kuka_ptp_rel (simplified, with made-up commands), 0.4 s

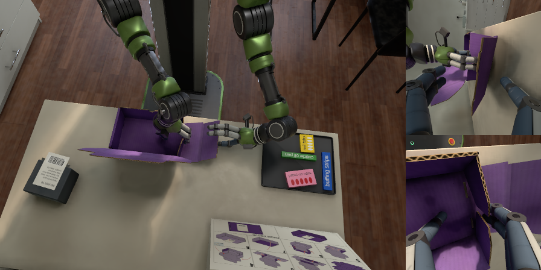R joints -37 21 60 -17 -95 -49, 478 83 36, 2 30 -95, 5 95 30, 63, tips 0 -58 146, 12 23 149, -12 23 148. L joints 26 13 55 36 -87 -121, 476 205 75, 6 -98 -17, -1 17 -98, 99, tips 0 59 145, 12 -57 147, -12 -58 147. Torso joints 757. Base. Camera 879 193 1034, -39 -3 -92, -12 99 2

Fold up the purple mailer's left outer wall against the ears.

R: GRIP(47.8)
R: SET_index({index_x 0.0, index_y -15.1, index_z -3.9})
R: SET_middle({middle_x 0.0, middle_y -14.1, middle_z -3.9})
L: GRIP(99.3)
